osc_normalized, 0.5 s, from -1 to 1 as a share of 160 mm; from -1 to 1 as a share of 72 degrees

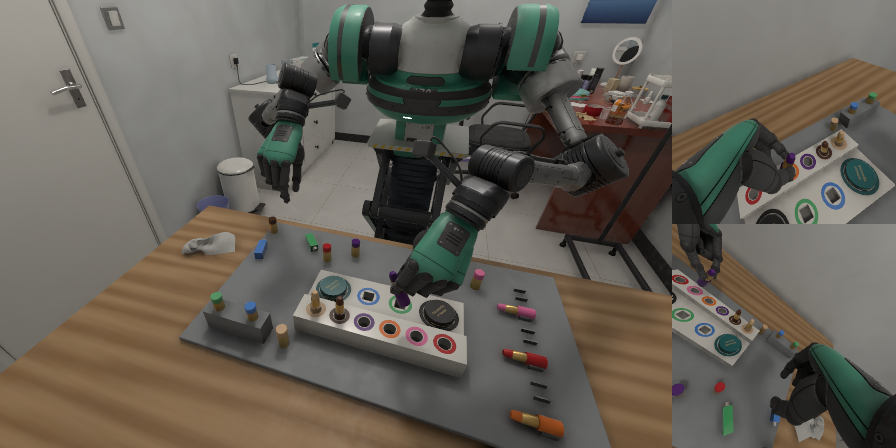R 428 -219 972, 0 0 -100, 100 1 0, 18, tips 15 24 124, 15 70 125, 6 43 75, -10 40 66, -21 39 59. L 577 36 932, -9 -40 -91, -99 13 4, 4, tips 15 -34 124, 16 -59 126, 7 -45 63, -10 -42 56, -22 -41 51. Base. Camera 928 51 1292, -77 -26 -59, -32 95 0

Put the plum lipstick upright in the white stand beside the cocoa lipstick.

[0.000, 0.000, 0.000, 0.000, 0.000, 0.000, 0.63, 0.000, 0.000, 0.000, 0.000, 0.000, 0.000, 0.000, 0.000, 0.000, 0.000, 0.000, 0.000, 0.000, 0.000, 0.000, 0.082, -0.218, -0.155, -0.267, 0.024, -0.026, 1.00, 0.000, 0.000, 0.000, 0.000, 0.000, 0.000, 0.000, 0.000, 0.000, 0.000, 0.000, 0.000, 0.000, 0.000, 0.000, 0.000, 0.000, 0.000]
